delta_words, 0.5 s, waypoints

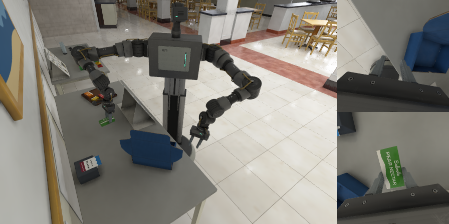R -403 823 960, -8 98 -18, -62 9 78, 47. L 180 843 750, -28 95 -16, -95 -26 18, 41. Base. Camera 1764, 2 62 79, 100 -3 0

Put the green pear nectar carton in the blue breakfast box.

R right 163 up 25 near 99 tipnear 1 ccw 18 tipright 1 close 10 L right 0 tipaway 0 B500500500
